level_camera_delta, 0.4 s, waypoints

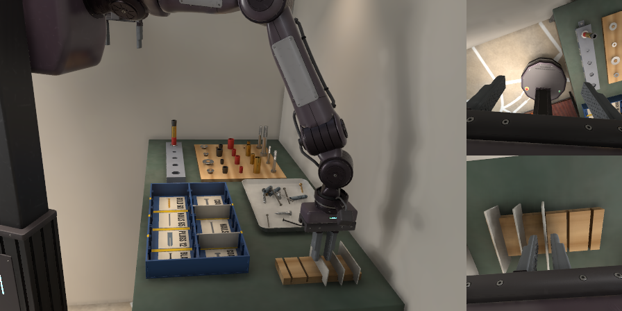R 228 520 732, 0 100 -1, -99 0 -16, 18. L -370 174 1408, 0 100 0, 97 0 -24, 110. Base. Camera 571, 2 37 93, 100 -6 0

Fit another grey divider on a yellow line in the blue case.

R497518501501500500500 L500500500500500500500 B500500500
